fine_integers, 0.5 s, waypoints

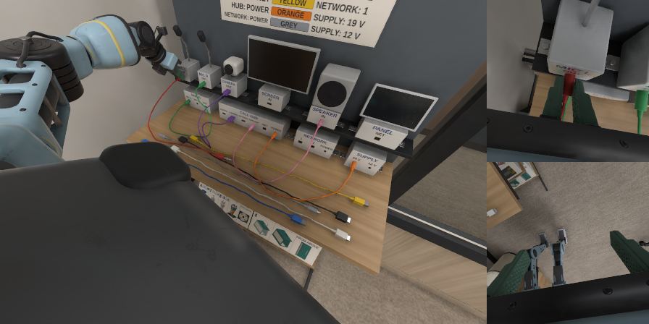R 432 -276 307, 0 0 -100, 0 -100 0, 110. L 541 767 138, 55 13 -83, 24 -97 0, 14. Base. Head 44 50. Camera 173 54 514, 46 45 -77, 70 -71 0
43232,-27618,30670,-31409,2,-10,11000,54066,76706,13765,-29158,-3617,-9017,1375,0,0,0,7744,8728

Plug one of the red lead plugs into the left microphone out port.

43301,-27590,30650,-31412,2,1,11000,53799,76609,13762,-29226,-3571,-8980,2875,35,18,-7,7725,8728
